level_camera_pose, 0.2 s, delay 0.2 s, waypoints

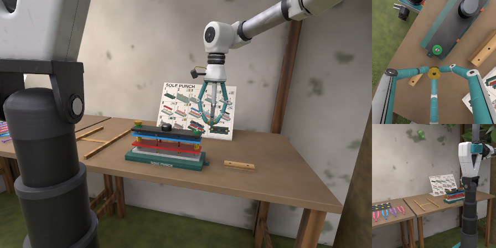R 101 185 662, 0 100 1, 11 -1 99, 25, tips 0 -19 198, 17 9 199, -16 9 199. Base. Camera 351, 1 29 96, 100 -4 0
R525546416500600501511499599025t500500500i500500500m500500500 B500500500

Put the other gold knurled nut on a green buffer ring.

R512545412500600500483500599010t500513496i479490492m521490493
